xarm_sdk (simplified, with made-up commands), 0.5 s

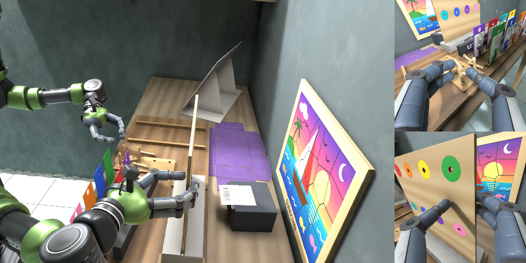R 636 -395 228, 91 41 0, 41 -91 0, 31, tips 0 -25 145, 12 23 147, -12 23 147. L 461 4 90, 64 -75 -19, -76 -58 -28, 17, tips 0 18 145, 12 -17 147, -12 -17 147. Base. Camera 565 -845 614, 16 85 -50, 99 -13 9
right.set_servo_cartesian([636.2, -395.1, 227.6, -155.4, -89.7, -0.1])
right.set_gripper_position(206)
right.move_thumb(0.0, -24.6, 145.4)
right.move_index(11.5, 23.1, 146.9)
right.move_middle(-11.5, 23.1, 146.8)
left.set_servo_cartesian([460.6, 3.9, 90.5, -124.5, -70.2, -106.6])
left.set_gripper_position(115)
left.move_thumb(0.0, 17.7, 145.3)
left.move_index(11.5, -16.5, 146.6)
left.move_middle(-11.5, -16.5, 146.6)
base.move(0.0, 0.0, 0.0)

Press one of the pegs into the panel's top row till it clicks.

right.set_servo_cartesian([636.1, -395.3, 227.6, -150.5, -89.7, -5.1])
right.move_thumb(0.0, -24.8, 145.0)
right.move_index(11.5, 23.2, 146.6)
right.move_middle(-11.5, 22.6, 146.4)
left.set_servo_cartesian([479.0, -13.0, 48.4, -177.9, -83.1, -52.5])
left.set_gripper_position(118)
left.move_thumb(0.0, 17.9, 146.0)
left.move_index(11.5, -16.9, 146.8)
left.move_middle(-11.5, -16.9, 146.8)
base.move(0.0, 0.1, 0.0)
